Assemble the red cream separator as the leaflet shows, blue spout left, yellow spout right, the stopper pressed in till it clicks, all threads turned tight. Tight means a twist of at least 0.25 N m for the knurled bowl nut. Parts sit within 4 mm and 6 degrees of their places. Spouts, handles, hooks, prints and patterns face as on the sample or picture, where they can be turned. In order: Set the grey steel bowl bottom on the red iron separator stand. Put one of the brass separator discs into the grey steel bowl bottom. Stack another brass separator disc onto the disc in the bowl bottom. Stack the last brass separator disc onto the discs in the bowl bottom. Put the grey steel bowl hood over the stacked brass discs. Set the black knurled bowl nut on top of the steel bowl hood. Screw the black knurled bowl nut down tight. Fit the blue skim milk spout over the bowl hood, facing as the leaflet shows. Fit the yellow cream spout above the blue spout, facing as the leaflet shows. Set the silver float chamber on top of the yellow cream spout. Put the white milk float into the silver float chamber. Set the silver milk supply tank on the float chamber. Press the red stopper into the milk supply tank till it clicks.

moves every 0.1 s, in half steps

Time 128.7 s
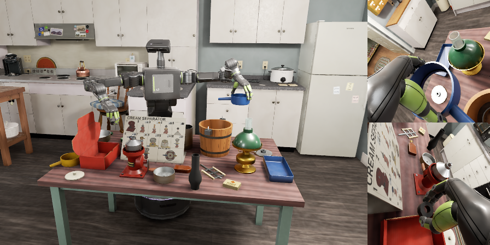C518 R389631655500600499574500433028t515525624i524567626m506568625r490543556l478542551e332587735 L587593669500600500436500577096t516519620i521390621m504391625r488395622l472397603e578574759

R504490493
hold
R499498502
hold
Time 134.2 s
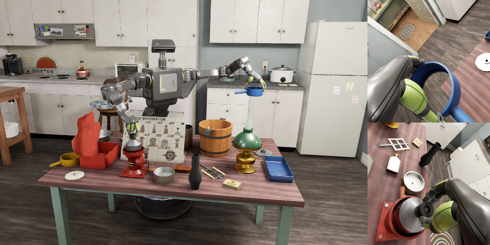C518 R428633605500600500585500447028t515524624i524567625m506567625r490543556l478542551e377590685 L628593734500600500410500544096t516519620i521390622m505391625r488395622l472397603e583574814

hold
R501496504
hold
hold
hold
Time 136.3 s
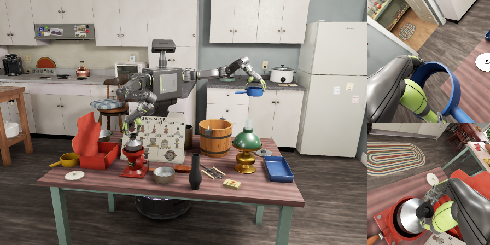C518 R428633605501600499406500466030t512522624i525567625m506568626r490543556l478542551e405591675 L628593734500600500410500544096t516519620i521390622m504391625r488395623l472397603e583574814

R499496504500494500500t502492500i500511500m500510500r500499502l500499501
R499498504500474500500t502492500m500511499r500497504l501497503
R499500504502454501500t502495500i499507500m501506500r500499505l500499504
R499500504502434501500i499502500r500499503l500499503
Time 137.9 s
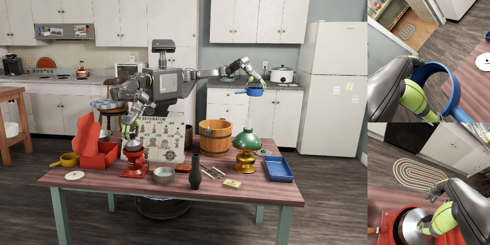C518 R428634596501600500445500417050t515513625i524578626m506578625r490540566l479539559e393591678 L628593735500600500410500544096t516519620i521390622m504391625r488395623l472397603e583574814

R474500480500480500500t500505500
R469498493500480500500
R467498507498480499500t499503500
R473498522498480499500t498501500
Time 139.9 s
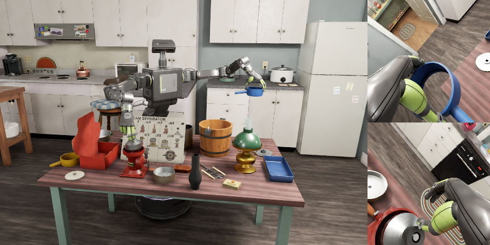C518 R427634593501600500519499402043t517520624i524578626m506578625r490540566l479539559e381590683 L628593734500600500410500544096t516519620i521390622m504391625r488395623l472397603e583574814

R489502539500480500500t496496501
R506502543500478500500t498492500
R524500542500478500500t501490500
R538500534500480500500t505489501
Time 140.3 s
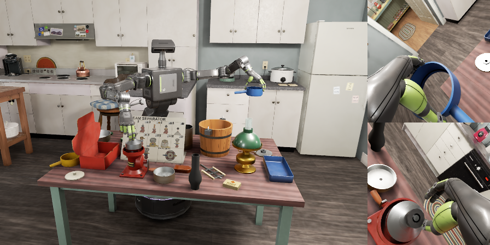C518 R427635600501600499535499406045t510518624i524578626m506578625r490540566l479539559e374589687 L627593734500600500410500544096t516519620i521390622m504391625r488395623l472397603e583574814

R544498521500480500500t505492500
R545498504500480500500t507497500
R539498486500480500500t507502500
R525498476500480500500t504504500
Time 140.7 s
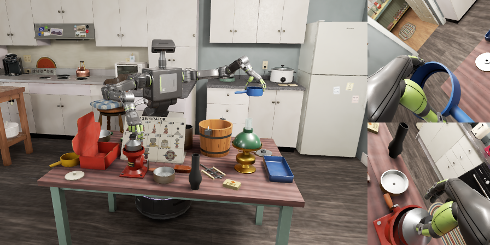C518 R435635602500600499547499412055t515508624i524578626m506578625r490540566l479539559e379591684 L628593735500600500410500544096t516519620i521390622m504391625r488395623l472397603e583574814

R512496472500480500500t501506500
R496498472500480500500t499507500
R484498477500480500500t497506500
R473498486500478500500t496505500
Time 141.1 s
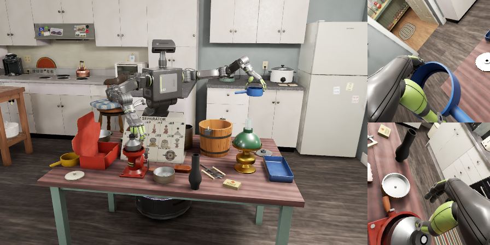C518 R437634595501600500561500421047t520516624i524578626m506578625r490540566l479539559e386592681 L628593735500600500410500544096t516519620i521390622m504391625r488395623l472397603e583574814

R467498499500478500500t495502500
R465500515498480499500t495499500
R471500529498480499500t496497500
R483502539500480500500 Lt496486503m502513501r500507501
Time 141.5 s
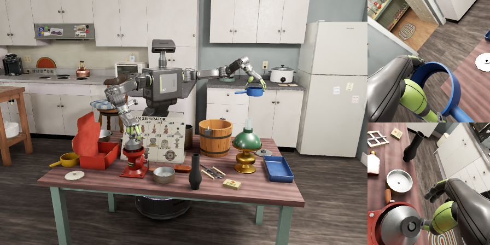C518 R430635597501600499573499432042t513521624i524578626m506578625r490540566l479539559e383592682 L628593734500600500410500544096t516519620i521390622m504391625r488395623l472397603e583574814

R498500543502480501500t500494501
R501498540502478501500t503494501
R495498534500478500500t507495501
R492496523500484500500t507498500
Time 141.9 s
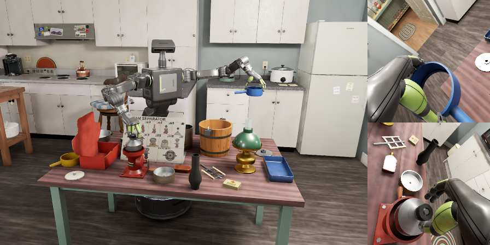C518 R429635604500600499583499445048t513515625i524578626m506578625r490540566l479539559e378592685 L627593734500600500410500544096t516519620i522390622m505391625r488395622l472397603e583574814

R493496510t503500500
Rt501501500
hold
Rt500501500
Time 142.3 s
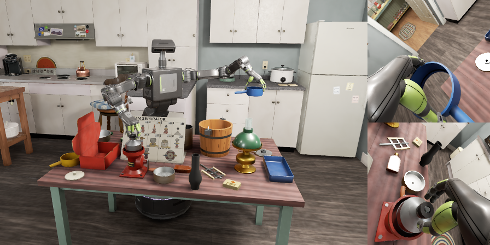C518 R428635605500600500585500447048t515515625i524578626m506578625r490540566l479539559e378592685 L628593734500600500410500544096t516519620i522390622m505391625r488395622l472397603e583574814

Rt500505500i500495500m500495500
R498496501
Rt500505500i500495500m500495500
Rt499505500i500495500m500495500
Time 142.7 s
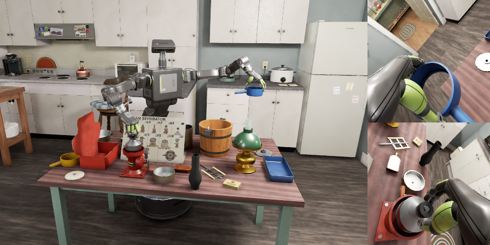C518 R428635605500600500585500447039t516519625i524573626m506573625r490540566l479539559e378592685 L628593734500600500410500544096t516519620i522390622m505391625r488395622l472397603e583574814

Ri500495500m500495500
Rt500505500i500494500m500495500
R499498502498502499500t500500499i500494500m500495500
Ri500499500m500495500
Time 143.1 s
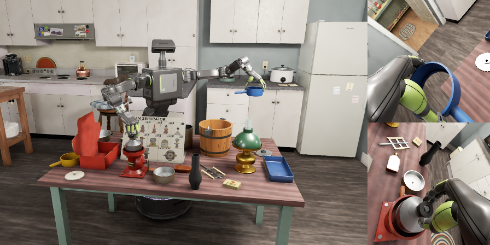C518 R428635605501600499584499447031t515522625i524568626m506567626r490540566l479539559e377592685 L628593734500600500410500544096t516519620i522390622m505391625r488395622l472397603e583574814

R499498504500516500500m500494500
R499498504502542501500t501509499i499495499m500498499
R499498504500562500500t502520496i499490497m500494496r500500497l500501498
R498498506500572500500t503526493i498487496m499491495l501500497e475482516
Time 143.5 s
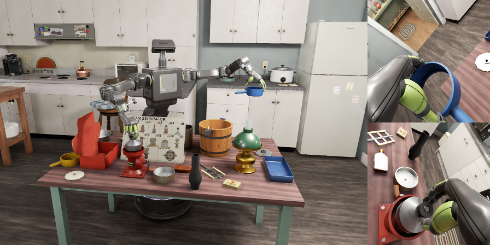C518 R427635605500600500567500426029t515522624i524567626m506566625r490540565l479539559e373591688 L628593734500600500410500544096t516519620i522390622m505391625r488395622l472397603e583574814

R501498504501578498500t503524494m499490496r500500497l501500497
R501498502501578498500t504525493i498485496m499488496r500500497l501501497
R501496502500578500500t504528491i498484495m500487495r500500497l501500498
R503496503500580500500t504529491i498483495r500500497l500500498
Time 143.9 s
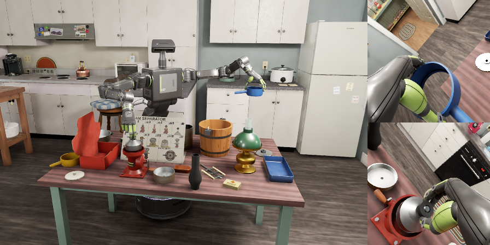C518 R427635605501600500522500403027t514524624i524567626m505565625r490540561l479540555e373589688 L627593734500600500410500544096t516519620i522390622m505391625r488395622l472397603e583574814

R503498503500580500500r500500497l500500498 Lm500512502r501506502
R501496502500578500500t507529491l500500498
R499496502502580501500
R499496504502580501500t510530490i497485495m499486494r500501498l500501498
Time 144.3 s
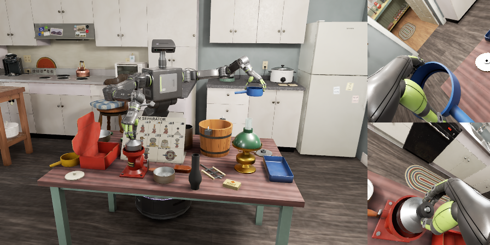C518 R427635605501600500457500409027t510524624i524565625m506565625r490540558l479539553e382592683 L628593734500600500410500544096t516519620i522390622m504391625r488395623l472397603e583574814

R501496504499580502500
R501496502499580502500t512530490e580504473
R501496504500568500500t514530490r499501499l500501499
R499496504500476500500t518529490
